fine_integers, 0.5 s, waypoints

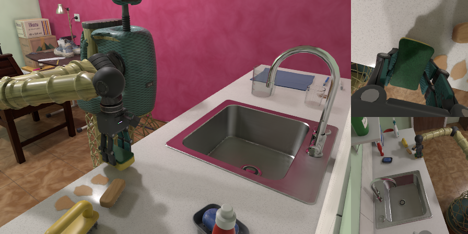R 580 -601 960, 1 0 -100, 0 -100 0, 53. Camera 1120 -1050 1429, -52 73 -45, 81 58 1
58013,-60126,95987,31402,64,96,5313

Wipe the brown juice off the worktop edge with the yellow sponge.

58050,-66401,93441,31423,63,81,5170
